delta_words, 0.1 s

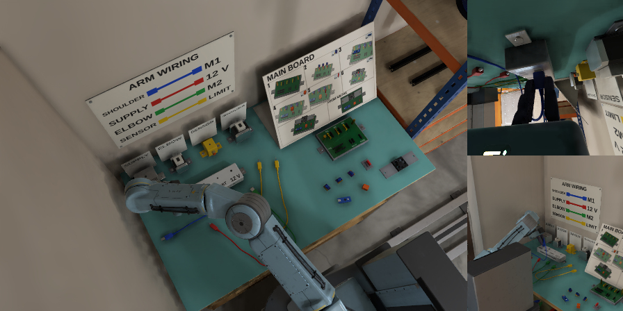R -171 1244 384, 56 76 32, -49 -1 87, 16. Base. Camera 1306, -1 93 38, 100 1 0

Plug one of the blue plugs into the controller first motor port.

R right 1 down 10 away 1 tipaway 0 close 16 B500500500
